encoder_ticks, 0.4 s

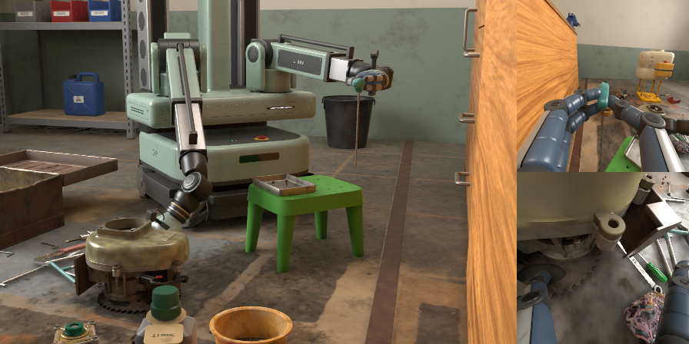R joints 16 58 180 -52 -54 167, 554 -478 32, 6 -67 -74, -90 -35 25, 126, tips 0 -84 141, 12 100 131, -12 99 132. L joints 15 83 51 93 -65 -8, 658 103 469, 64 -77 0, -77 -64 0, 5, tips 0 13 145, 12 -10 145, -12 -8 146. Torso joints 18. Camera 1989 -899 585, -87 45 -21, 46 89 0
2234,2711,180,1460,1439,3952,126,0,-84,141,12,100,131,-12,99,132,2217,2990,51,3112,1308,1957,5,0,13,145,12,-10,145,-12,-8,146,18

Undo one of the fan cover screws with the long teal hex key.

2196,2712,181,1489,1404,3941,126,0,-86,139,12,102,130,-12,104,128,2217,2991,51,3111,1308,1958,0,0,-4,137,12,6,137,-12,7,138,17
